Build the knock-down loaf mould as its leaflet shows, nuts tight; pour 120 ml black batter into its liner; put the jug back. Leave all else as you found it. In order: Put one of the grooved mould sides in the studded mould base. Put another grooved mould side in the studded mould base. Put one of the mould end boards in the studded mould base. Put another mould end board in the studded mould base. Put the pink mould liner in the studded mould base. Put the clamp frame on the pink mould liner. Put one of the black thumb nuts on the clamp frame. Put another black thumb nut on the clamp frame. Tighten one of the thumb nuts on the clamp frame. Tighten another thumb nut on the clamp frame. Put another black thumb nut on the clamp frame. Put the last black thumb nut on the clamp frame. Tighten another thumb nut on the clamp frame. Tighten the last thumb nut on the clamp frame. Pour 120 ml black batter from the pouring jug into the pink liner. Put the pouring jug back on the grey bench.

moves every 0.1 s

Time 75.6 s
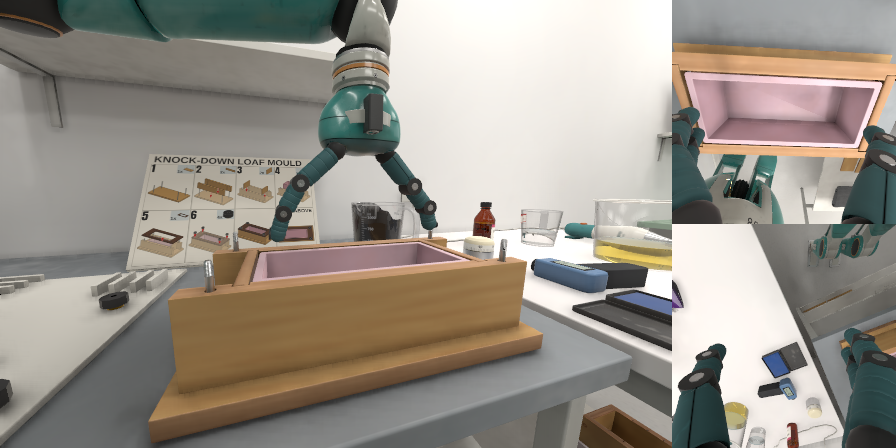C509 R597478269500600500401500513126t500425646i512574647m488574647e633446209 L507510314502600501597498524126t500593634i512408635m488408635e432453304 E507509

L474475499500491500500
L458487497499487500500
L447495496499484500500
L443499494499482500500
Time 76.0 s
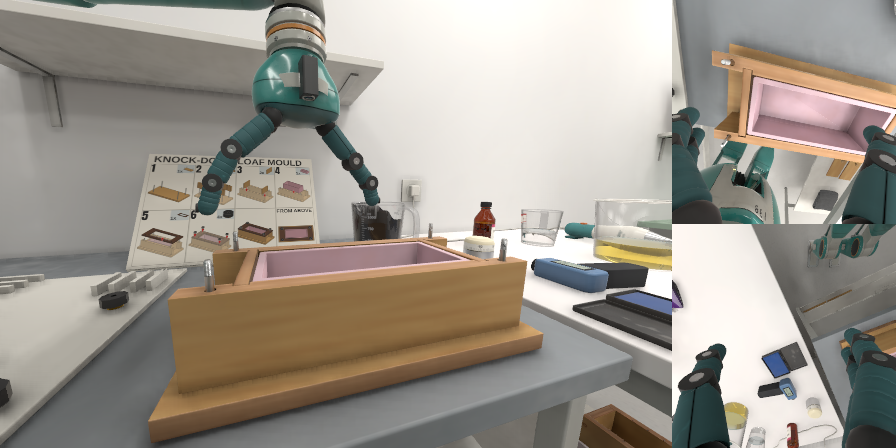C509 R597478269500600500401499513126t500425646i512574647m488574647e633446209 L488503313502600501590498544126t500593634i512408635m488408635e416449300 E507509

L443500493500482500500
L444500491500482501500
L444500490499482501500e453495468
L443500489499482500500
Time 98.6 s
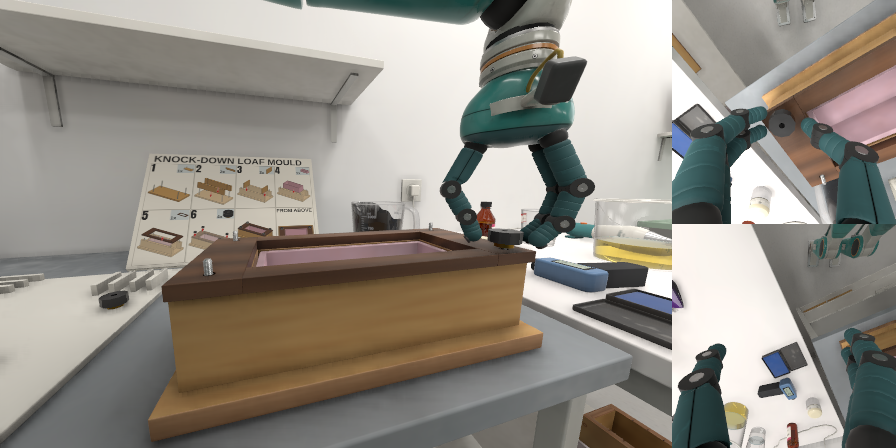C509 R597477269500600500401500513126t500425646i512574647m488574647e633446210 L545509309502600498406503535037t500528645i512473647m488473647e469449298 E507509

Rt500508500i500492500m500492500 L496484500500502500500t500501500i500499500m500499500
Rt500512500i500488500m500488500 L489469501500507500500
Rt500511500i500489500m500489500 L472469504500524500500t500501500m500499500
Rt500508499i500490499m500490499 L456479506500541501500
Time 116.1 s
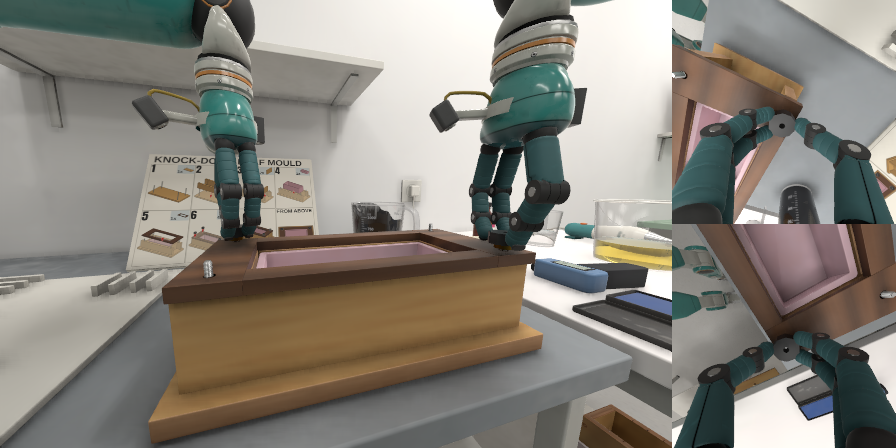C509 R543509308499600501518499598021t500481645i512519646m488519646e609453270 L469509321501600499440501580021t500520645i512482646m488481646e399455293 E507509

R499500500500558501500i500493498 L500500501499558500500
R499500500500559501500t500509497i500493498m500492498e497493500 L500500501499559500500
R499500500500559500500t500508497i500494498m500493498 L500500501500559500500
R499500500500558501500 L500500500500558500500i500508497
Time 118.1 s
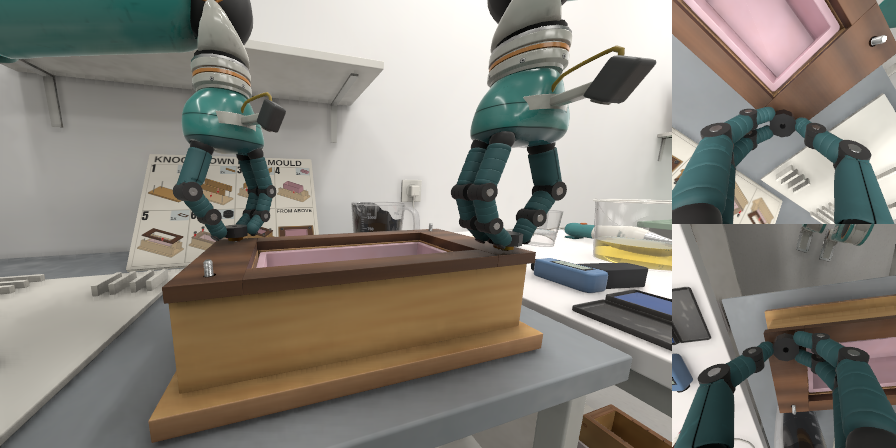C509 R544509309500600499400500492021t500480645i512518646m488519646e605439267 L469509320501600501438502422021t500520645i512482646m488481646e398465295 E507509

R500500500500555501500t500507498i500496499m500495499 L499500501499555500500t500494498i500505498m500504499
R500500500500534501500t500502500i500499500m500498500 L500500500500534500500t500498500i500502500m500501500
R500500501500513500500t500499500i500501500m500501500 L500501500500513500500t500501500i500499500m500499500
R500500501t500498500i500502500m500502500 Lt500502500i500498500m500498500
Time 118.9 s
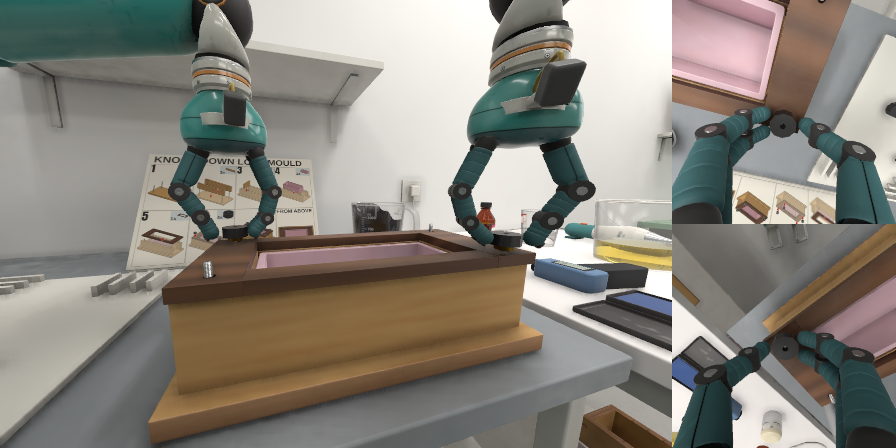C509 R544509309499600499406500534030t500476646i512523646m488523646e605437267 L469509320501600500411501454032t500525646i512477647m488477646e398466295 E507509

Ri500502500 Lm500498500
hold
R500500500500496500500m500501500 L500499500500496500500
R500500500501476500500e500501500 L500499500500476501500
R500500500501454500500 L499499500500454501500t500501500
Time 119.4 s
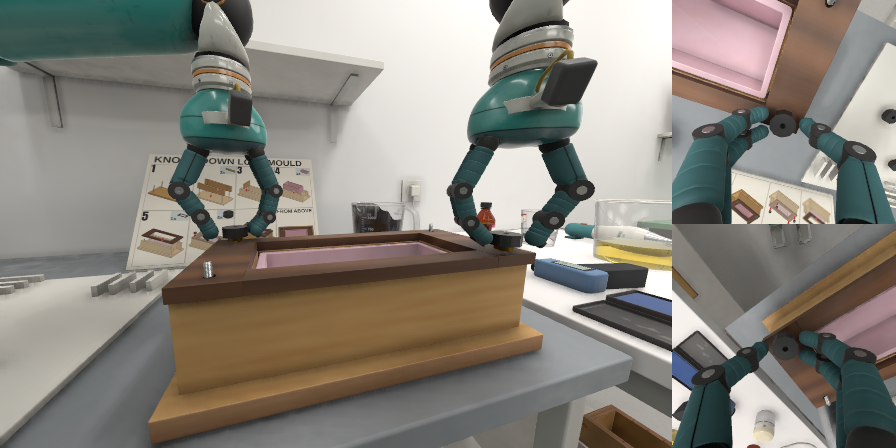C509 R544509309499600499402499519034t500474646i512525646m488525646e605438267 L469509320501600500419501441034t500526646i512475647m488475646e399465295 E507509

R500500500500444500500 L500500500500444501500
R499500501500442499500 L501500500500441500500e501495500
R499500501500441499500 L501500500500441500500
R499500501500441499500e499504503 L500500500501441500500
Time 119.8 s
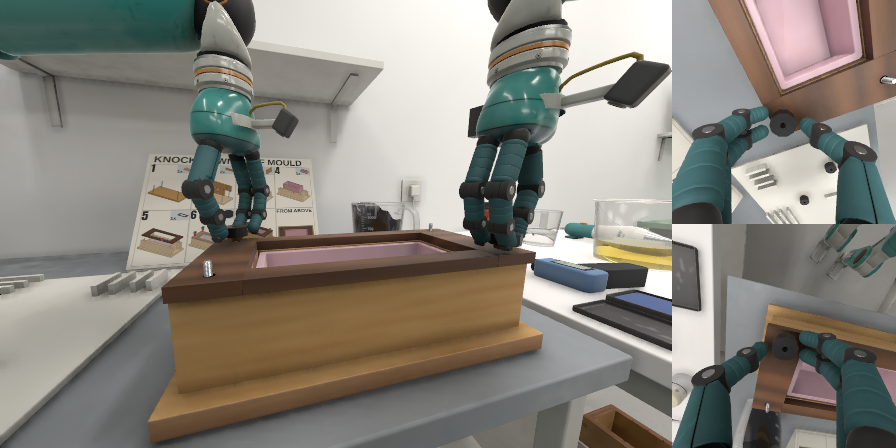C509 R543509309500600499421499439034t500474646i512525646m488525646e606441268 L469509320500600500491500400034t500527646i512475647m488475646e399463295 E507509

R499500501500441499500 L501500500501441501500
R498500500500442499500 L501500500500442500500
R499501500499441499500 L501500500500441500500e500493499
R499500500500441499500 L501500501500441500500
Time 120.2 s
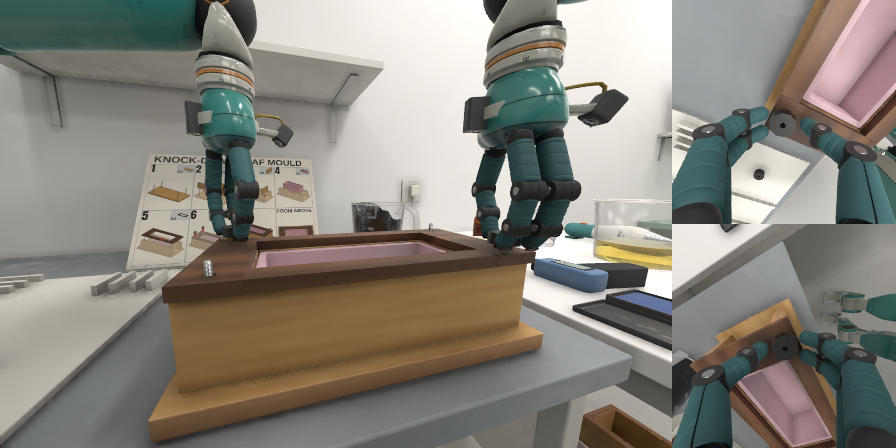C509 R543509309501600499496499400034t500474646i512525646m488525646e606444269 L469509320500600500571500429034t500527646i512475647m488475646e399461295 E507509

R499500500500442499500 L501500501501442500500
R499500499500441499500 L500501501500441500500
R499500499499442499500e501504501 L500500501500441500500
R499500499500442500500 L500499501500442501500
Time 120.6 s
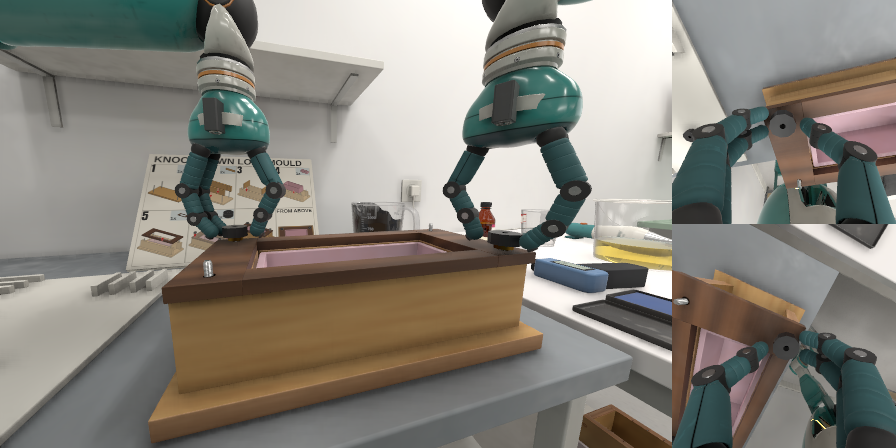C509 R543509309501600500573499432034t500474646i512525646m488525646e607446270 L469509320500600500600500508034t500527646i512475647m488475646e399460294 E507509

R499500499500442500500 L500499501501442501500
R500500499500442499500 L500500501501442500500e499493498
R500500499500441499500 L499500501500441500500
R500500499500441499500 L498500501500441500500
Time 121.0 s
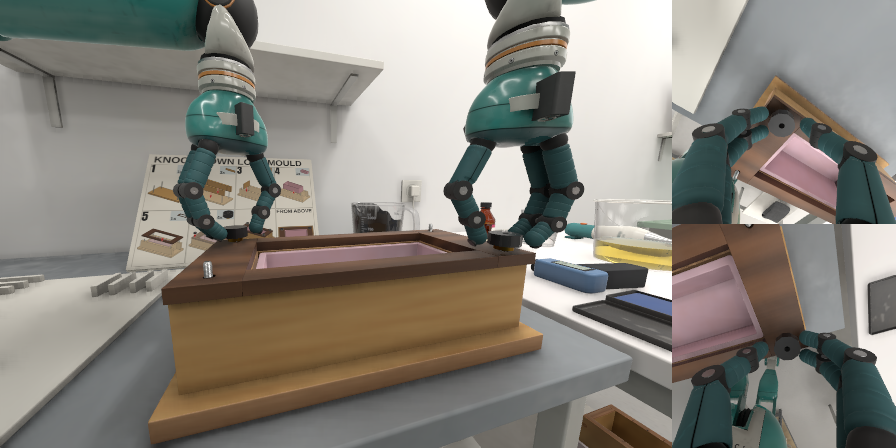C509 R542509308500600501600500502034t500474646i512525646m488525646e608449270 L469509321500600500567500575034t500527646i512475647m488475646e399458294 E507509

R501501499499442499500e502504500 L499501500500442500500
R501500499499441499500 L499500500500441500500
R501500499500442499500 L499500500500442501500e499493498
R501500499500442500500 L499499500501442501500
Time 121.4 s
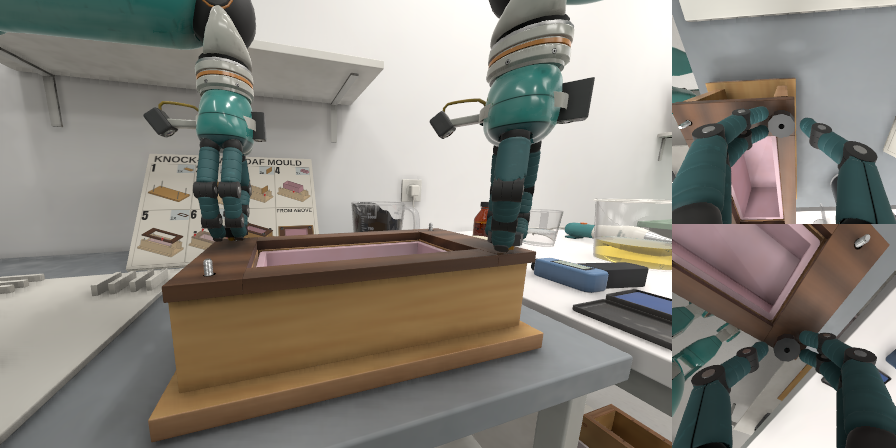C509 R543509308500600501554499584034t500474646i512525646m488525646e609452270 L469509321500600500475500597034t500527646i512475647m488475646e399456293 E507509

R501500499500442500500 L499500500501441500500
R501501500500441499500 L499501499500441500500
R501500501500442499500 L499500499500442500500
R501500501499446499500e500503501 L500500499500446500500e500493498
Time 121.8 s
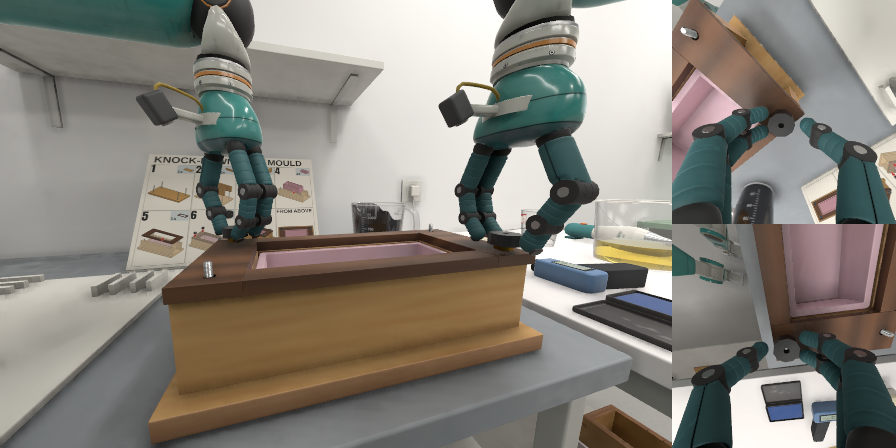C509 R543509308499600501471499596034t500474646i512525646m488525646e610455270 L468509321500600500410500543034t500527646i512475647m488475646e398454293 E507509

R501500500500466499500 L500500499500466500500
R500500500500487500500 L500499500500488500500
R500500500 L499500500500498500500
hold
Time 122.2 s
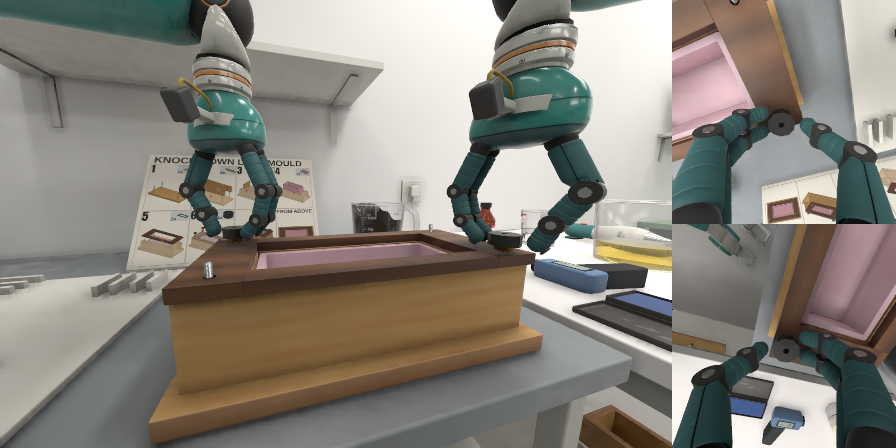C509 R543509308498600500443499582034t500474646i512525646m488525646e609455270 L468509320500600500401500514034t500527646i512475647m488475646e398453292 E507509

Rt500505499i500497500m500496500 L500500500t500496500i500504500m500503500
Ri500496500m500495500 Lt500495500i500505500m500504500
Rt500505500 Lt500495500i500505500m500504500
Rt500504500i500496500m500496500 Lt500496500i500504500m500504500
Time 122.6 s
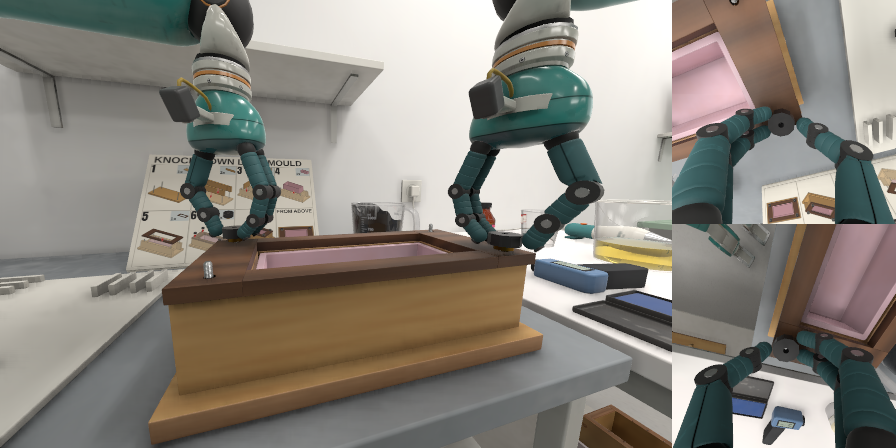C509 R543509308498600500443499582026t500478645i512522646m488521647e609455270 L468509320500600500401500514027t500522646i512479647m488478646e398453292 E507509

Rt500502500i500499500m500498500 Lt500498499i500502499m500501500
Rt500508497i500494498m500493498 Lt500493498i500505498m500504499
R500500500500504500500t500511496i500492498m500490497 L500500500500504500500t500490496i500508497m500507497
R499501500500524500500t500510496i500493498m500491497 L500500501500524500500t500492497m500507498
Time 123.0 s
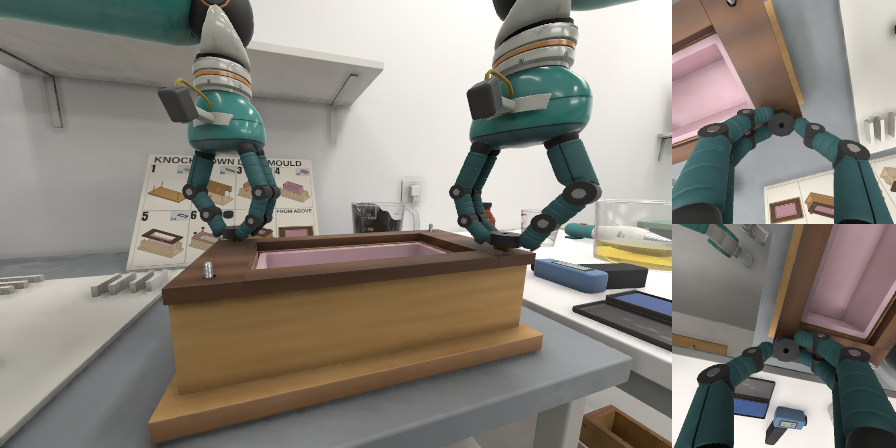C509 R543509308499600500449499586021t500481645i512519646m488519646e610455270 L468509320500600500402500521021t500519645i512481646m488480646e398453292 E507509

R499500500501546500500i500493498m500491497 L500500501500546500500
R499500499501556501500t500509497i500494499e499493499 L500500501500556500500t500491497i500509498m500508498
R498500500500558501500m500492498 L501500501500558500500t500490496i500510497m500509497
R498500500500558501500t500510497i500493498m500491497 L501500501499558500500e500503501
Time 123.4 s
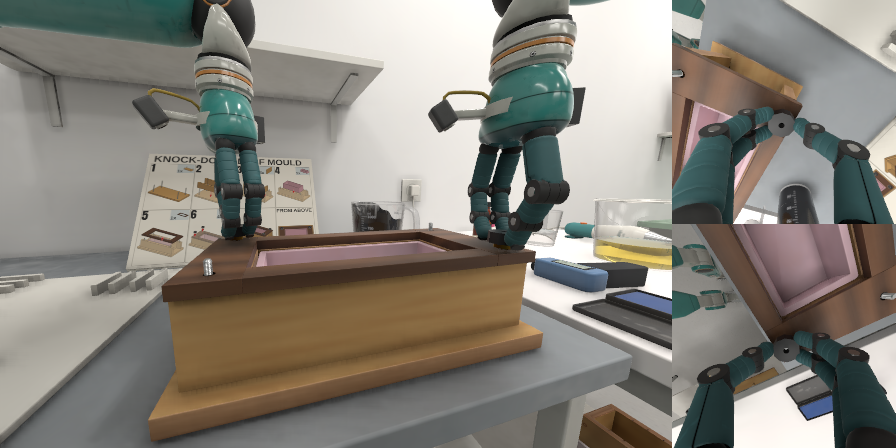C509 R543509308499600501528499596021t500481645i512519646m488519646e609453270 L469509321500600500448500586021t500518645i512481646m488480646e398455293 E507509

R499500500500559501500 L501500501499559500500
R499500500500558501500m500490497 L501500500500559500500
R499501500500559501500t500509497m500491497e497492500 L501500500500559499500
R499501500500559500500t500508497i500494498 L500500500500558499500
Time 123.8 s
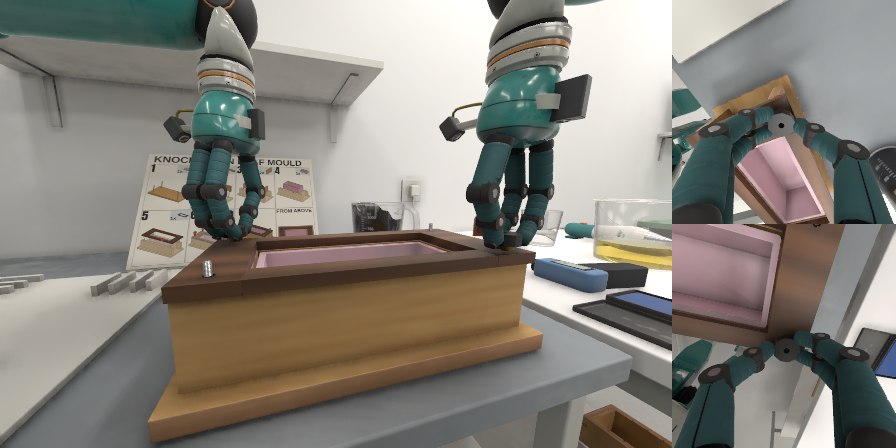C509 R543509308500600502592499540021t500481645i512519646m488519646e608450270 L469509321500600499533500595021t500518644i512481646m488480646e399457294 E507509

R499500500500559500500 L500500500500559500500
R499500500500558501500m500492497 L500500500500559500500e501502501
R499500501500558501500t500507498m500492498 L500500500500558500500
R499500501500559501500e497491499 L500500499500558500500
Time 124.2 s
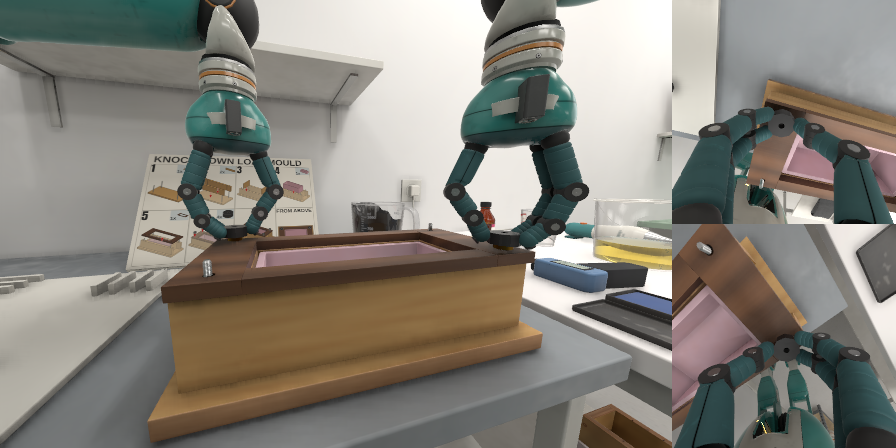C509 R543509309501600500590499456021t500481645i512519646m488520646e607448270 L469509320500600500593500536020t500518644i512481646m488480646e399459294 E507509

R500500500500559501500 L500500499500559500500
R500500500501558501500 L500500500500558499500
R500501500500558501500 L499500500499558499500
R500501500500558501500t500507498i500495499m500493498e497492499 L499500500499558500500
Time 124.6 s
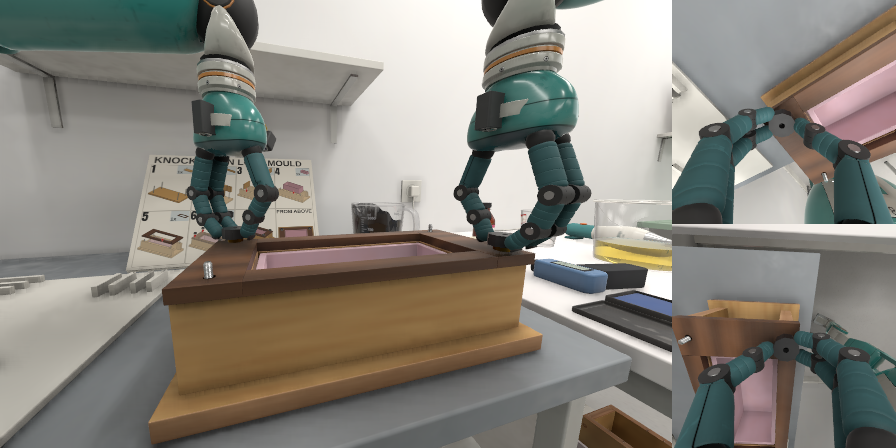C509 R543510309501600499525499403021t500481645i512519646m488519647e606446270 L469510320500600500588500453021t500519644i512482646m488481646e399461295 E507509

R500500500500559501500m500494498 L499500500500559500500
R500500500500559501500t500506498i500496499 L499500500500559499500e500501500
R500501500500558501500 L499500500500559499500
R500501500500559500500t500506498m500495498 L499500500500559500500
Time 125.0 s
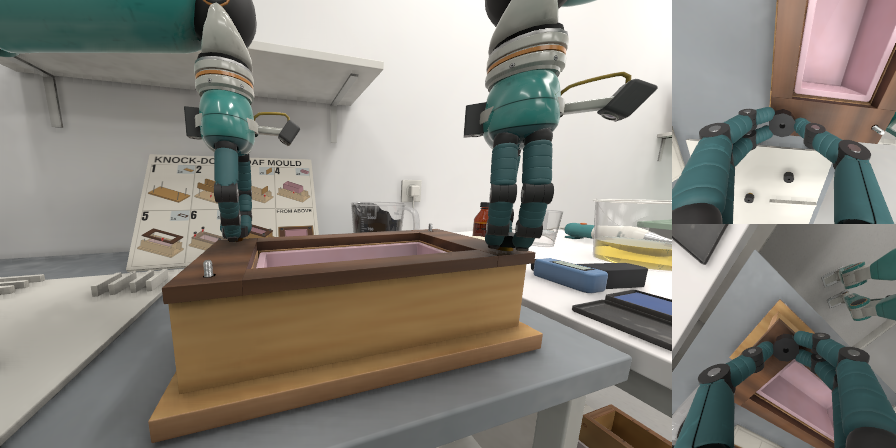C509 R544509309500600499442499419021t500480645i512519646m488519646e606442269 L469509320500600500520500402021t500519644i512482646m488481646e399462295 E507509

R500500500500559500500 L499500500499559500500
R500500499501559501500i500497499e499492497 L499500500499559500500
R500500499501558501500 L499500501500558500500
R500500499500559501500i500496499e499491496 L499500501500559500500
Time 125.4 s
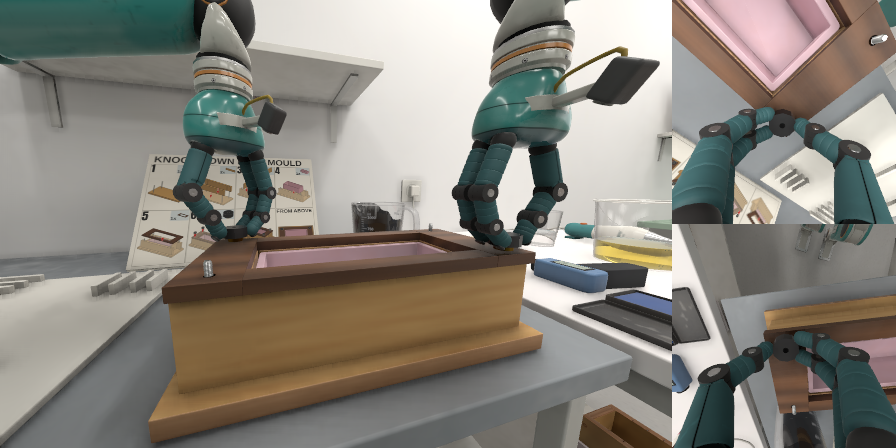C509 R544509308499600499402499481022t500480645i512519646m488519646e606439267 L469509320500600501447500415021t500519644i512482646m488481646e399465295 E507509

R500500499500555501500t500505498i500497499m500496499 L499500501499555500500t500492497i500506498m500506498
R500500500500534501500t500502500i500499500m500498500 L499500501499534500500t500497499i500502499m500502499e500499500
R500500500500512500500t500499500i500501500m500501500 L500500500500512500500t500501500i500499500m500499500
R500500500500502500500t500498500i500502500m500502500 L500500500500502500500t500502500i500498500m500498500
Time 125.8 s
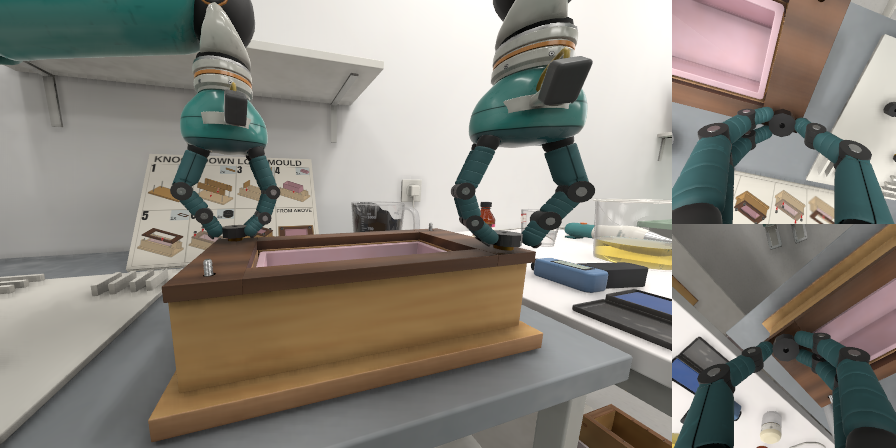C509 R544509308499600500406499533024t500479646i512520646m488520647e606437266 L468509320500600500412500453023t500520645i512480646m488480646e399465295 E507509

Rt500497500i500503500m500503500 Lt500503500i500497500m500497500
Rt500496500i500504500m500504500 Lt500503500i500497500m500497500
Rt500496500 Lm500498500
Lt500502500i500497500
Ri500502500 Lt500502500m500499500
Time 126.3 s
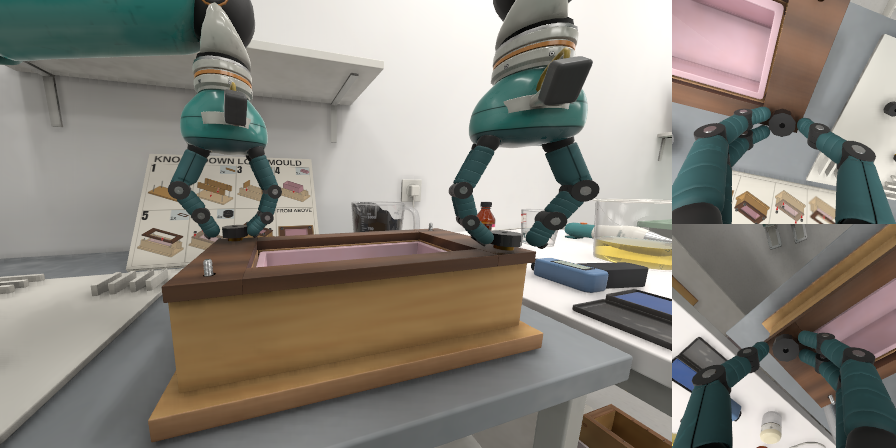C509 R544509308498600500406499533033t500474646i512524646m488524647e606437266 L468509320500600500412500453030t500524645i512476646m488477646e399465295 E507509

Lt500502501m500499501
R500500501500496500500 L500500500500496500500m500498501
R500500501500476499500 L500500500500476500500
R500500501500454499500 L501500499501454500500t500501500
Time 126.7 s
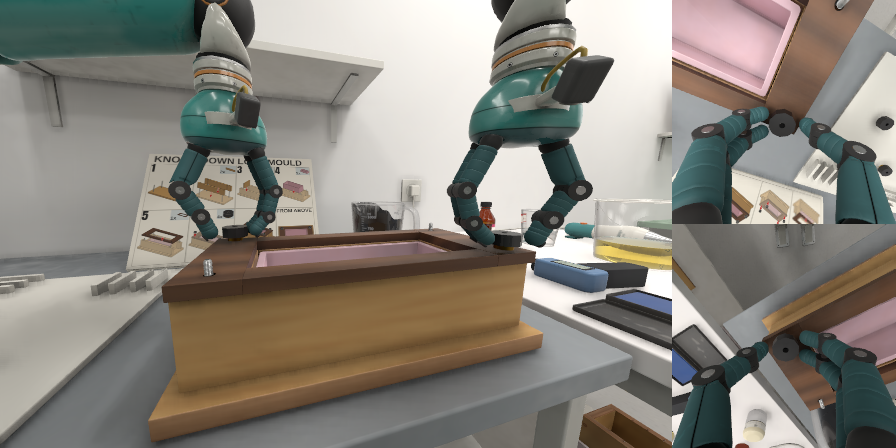C509 R544509308499600499400499510034t500474646i512525646m488525647e606438267 L468509320500600500425500434034t500526646i512475646m488475647e399465295 E507509

R499500502500444499500e500506504 L501500499501444500500
R499500501500442499500 L501500500500442500500
R499499501500441499500 L501500500500441500500
R499501501500441499500e501505502 L501500500500441500500
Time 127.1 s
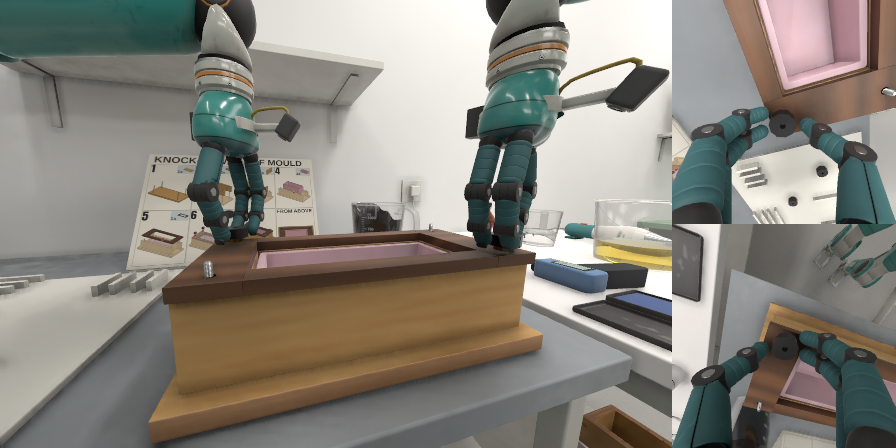C509 R543509309500600499428500431034t500474646i512525646m488525647e606441268 L469510320500600500502500400034t500527645i512475646m488475647e399464295 E507509

R499500501500441499500 L501499500501441500500
R499500500500442499500 L500500500501441501500e501494500
R499501500499442499500 L501501500500442501500
R499500500499441499500 L501500501500442500500
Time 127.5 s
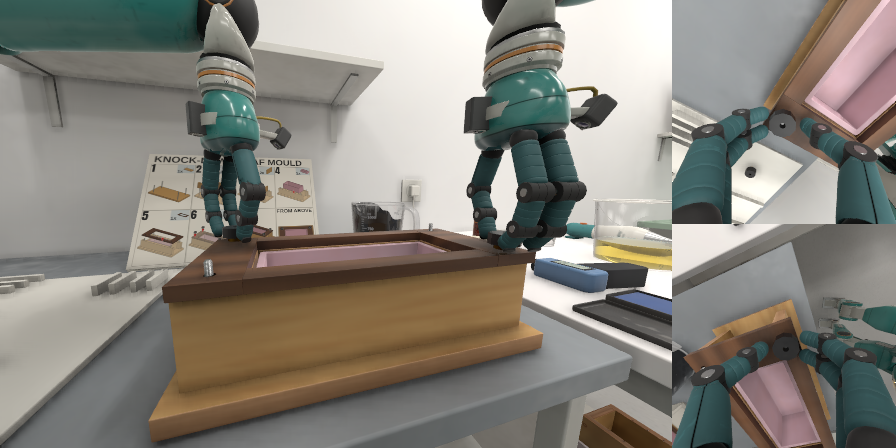C509 R543509309501600499507499400034t500474646i512525646m488525647e606444269 L469509320499600500578501437034t500527645i512475646m488475647e399462295 E507509

R498499500500441500500 L501499501501441500500
R498500499500442500500e501504501 L500500501501441500500e500493499
R499500498500441499500 L500500501500441500500
R500500499500442499500 L500500501500442500500
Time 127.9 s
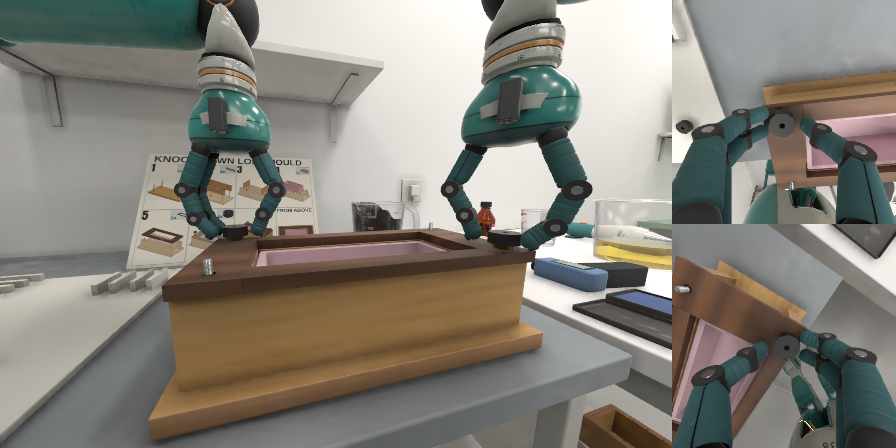C509 R542509309501600500573500432034t500474646i512525646m488525647e607446270 L469509320500600500600500508034t500527645i512475646m488475647e399459295 E507509

R500500499500441499500 L499500502500441500500
R500501499499441499500 L499500501501441500500
R500500499499442499500e502504500 L499500501501442501500e499493498
R500500499500442500500 L499500501500442500500
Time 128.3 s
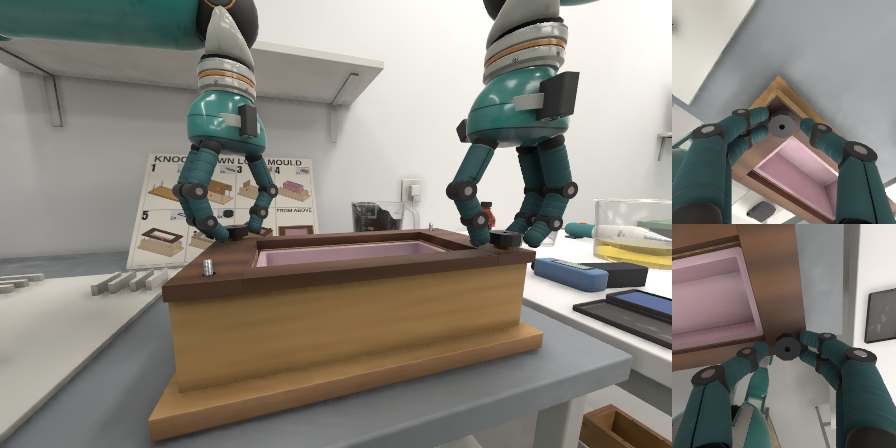C509 R542509308501600501597499523034t500474646i512525646m488525647e607450270 L469509321500600500549500587034t500527645i512475646m488475647e399458294 E507509

R501500499500442500500 L499499500500442500500
R501501499500441499500 L499501500500441500500
R501500499500441499500e501504500 L499500500500441500500
R501500499499442499500 L499500500500442500500
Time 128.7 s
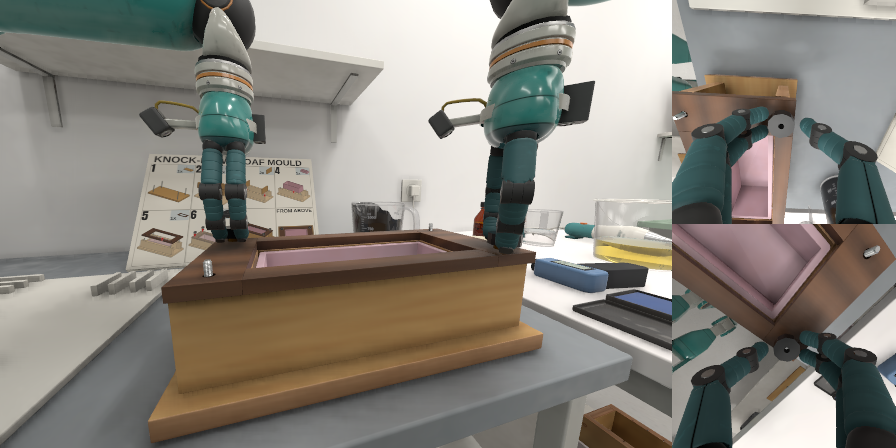C509 R543509308500600501545499590034t500474646i512525646m488525647e609452270 L469509321501600500465500593034t500527645i512475646m488475647e399456293 E507509

R501500500499441499500 L499500499500441501500
R501501500500442499500 L499500499500442501500e500492498
R501500500500441500500 L500500499501441500500
R501499500500445500500 L500499499501445500500
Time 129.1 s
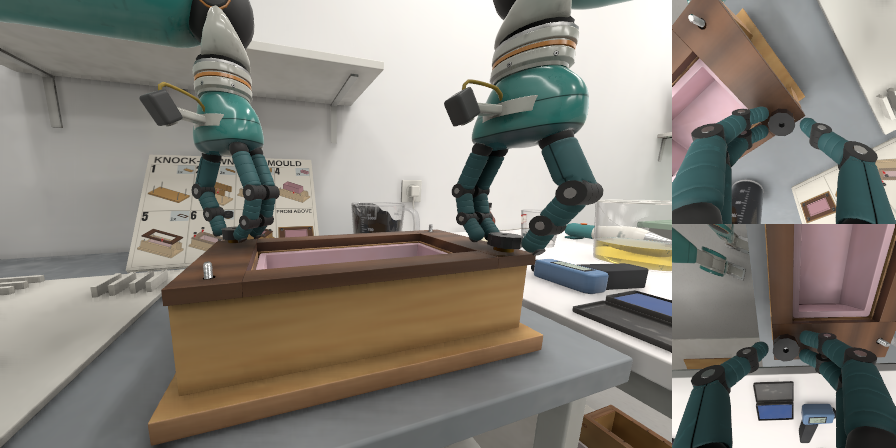C509 R543510308498600501461499592034t500474646i512525646m488525647e609455270 L468510320500600501406500534034t500527645i512475646m488475647e398454293 E507509

R501501500499465499500 L499501499500465500500
hold
L500500500
R500500500500500500500 L500500500500500500500
hold
Rt500504500i500496500m500495500 Lt500496500i500503500m500505500
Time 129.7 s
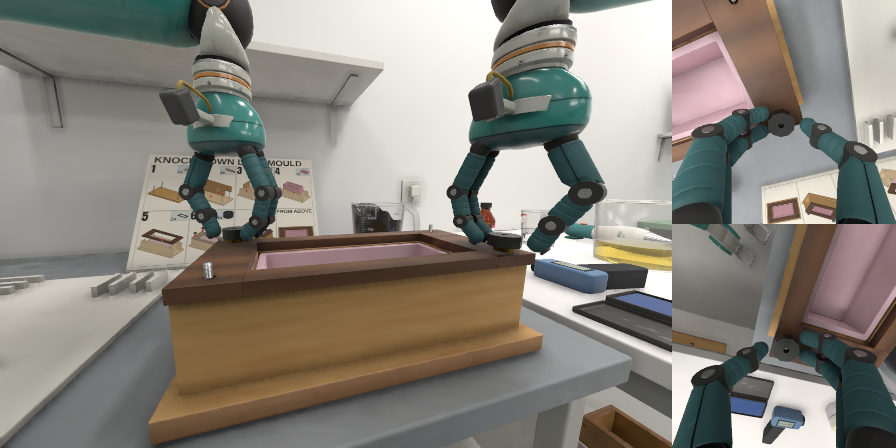C509 R544510308499600500443499582034t500474646i512525646m488525647e609457271 L468510320500600500401500514034t500527645i512475646m488475647e398453292 E507509

Rt500505500 Lt500495500i500504500
Rt500505500i500496500m500495500 Lt500495500m500505500
Rt500504500i500496500m500497500 Lt500496500i500504501m500504500
Rt500504499m500496499 Lt500498499i500501500m500502499
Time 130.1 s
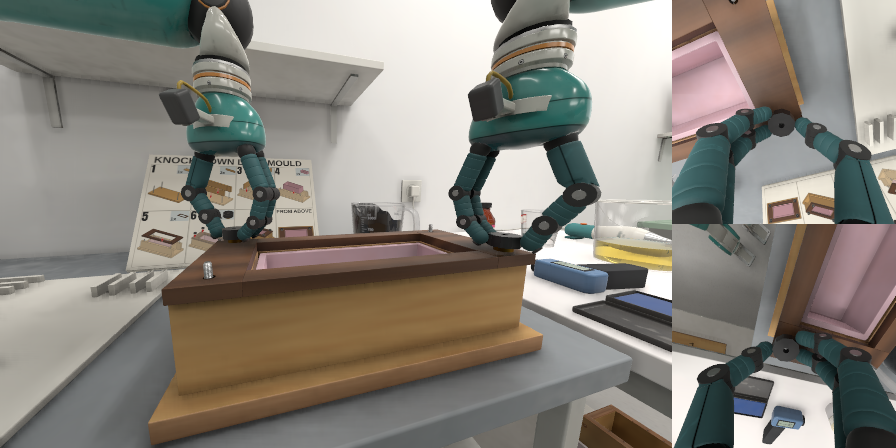C509 R544510308499600500443499582024t500479646i512521646m488520647e609457271 L468510320500600500401500514024t500521645i512479647m488479647e398453292 E507509

Rt500508497i500495499m500493498 Lt500493498i500505499m500506498
R499500500500504500500t500506498m500494498 L500500500500504500500i500505498m500506498
R499500500500524500500t500507498i500494498m500493498e500494499 L500500500500524500500t500495498i500504498
R499500499501546501500 L500500501500546500500
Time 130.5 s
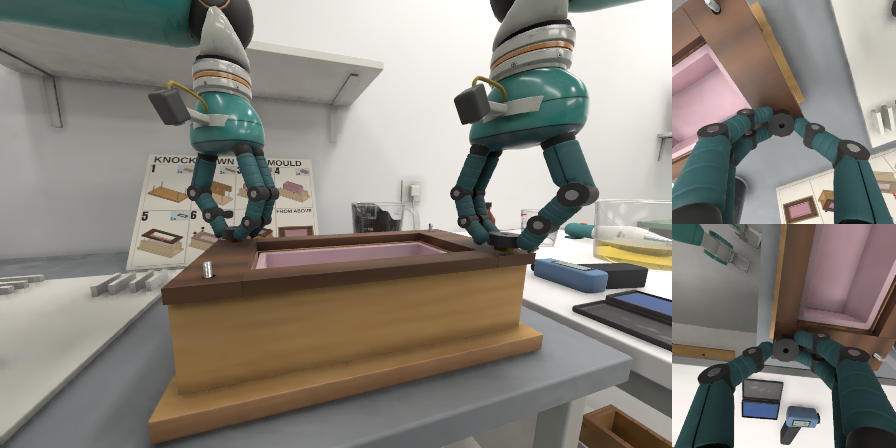C509 R543510308499600500465499594021t500481645i512519646m488519647e609455270 L468510320500600500407500538021t500519645i512480646m488481646e398454292 E507509

R499499499501557501500i500496499 L500500501499556500500t500494498i500505498m500507498
R499500500500558501500e498493500 L500500501499558500500t500493498i500506499m500508498e501502501
R498500500500558501500 L500500501500558500500t500491497i500508498m500510497
R498499500500559500500 L501500501500559500500t500490497i500509498
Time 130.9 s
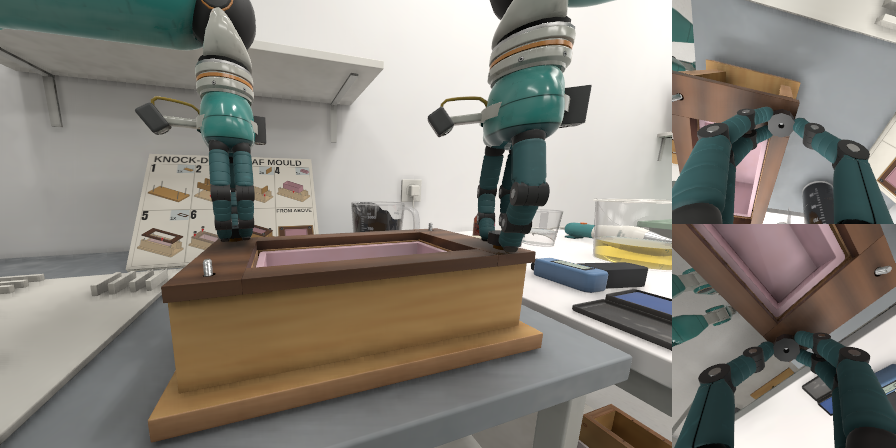C509 R543509308500600501548499588021t500481645i512520646m488519647e609452270 L469509321500600500468500595020t500518644i512481646m488481646e399455293 E507509

R498500500500558500500 L501500501500558500500
R499500500500559501500t500505498e498492499 L501500501500559499500t500491497i500507498
R499500500501559501500m500494498 L501500500500559499500t500493498m500509498
R499500500500559501500t500504499 L500500500500559500500t500494498i500506498m500508498
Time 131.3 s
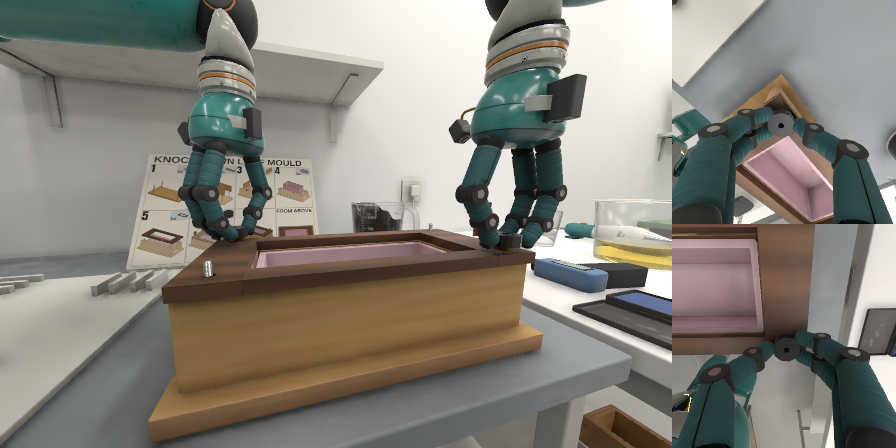C509 R543510308500600501596499530021t500481645i512520646m488519647e608450270 L469510321500600500543500590020t500518645i512480646m488481647e399458294 E507509

R499500501500558501500e497493500 L500500500500558500500t500495498m500507498
R499500501500559501500 L501500500500559500500t500495498i500504499
R499500500500559501500m500495499 L500500500500559499500t500496499m500506498e502501501
R499500500500558501500 L500500500500558499500
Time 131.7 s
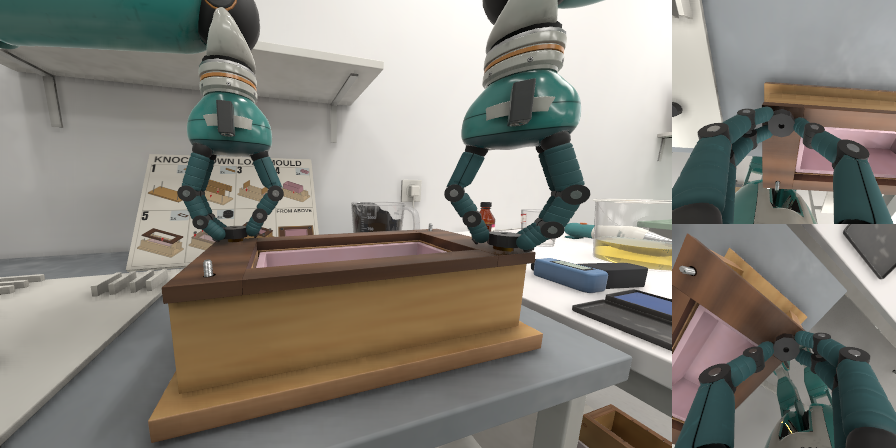C509 R543510309501600500585500447021t500481645i512520646m488519647e607448270 L470510320500600499597500526021t500518645i512480646m488481647e400460295 E507509

R499500501500559501500 L500500500500559500500
R500500501500558501500i500496499m500496499e497492499 L500500500500559500500i500503499
R500500500500559501500t500504499i500497499 L500500500500559499500t500496498m500505498
R500500500500559501500t500503499 L500500500500559499500
